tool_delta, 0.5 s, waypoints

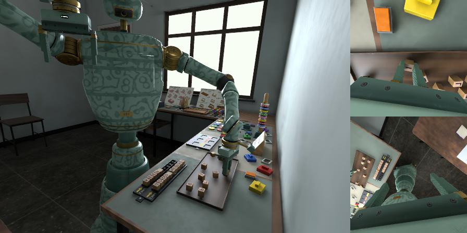R -305 -32 517, 0 100 0, -96 0 -27, 110. L 246 410 669, 0 100 1, -67 1 -74, 21. Base. Camera 437, 1 24 97, 100 -4 0

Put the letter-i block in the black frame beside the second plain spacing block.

R500500500 L467529444500500520492 B500500500
